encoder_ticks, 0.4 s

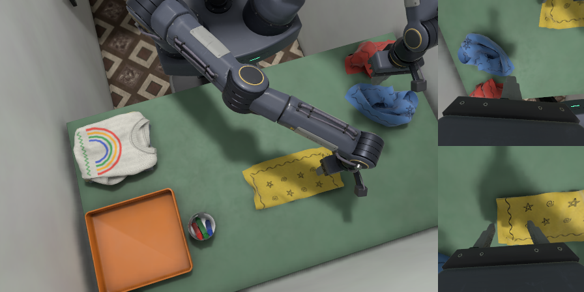R joints -26 95 49 22 -67 85 48, 578 174 36, 0 -1 -100, -2 -100 1, 71. L joints -16 15 -34 109 -13 54 -20, 395 330 172, 0 0 -100, -19 -98 0, 0. Torso joints 495. Base. Camera 653 -196 984, -24 7 -97, 29 96 0
1749,3132,2601,2293,1286,3018,2590,71,1865,2220,1661,3284,1898,2657,1818,0,495,0,0,2048

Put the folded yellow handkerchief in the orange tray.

1735,3147,2601,2258,1288,3023,2581,71,1863,2217,1657,3288,1897,2657,1832,4,495,0,0,2048
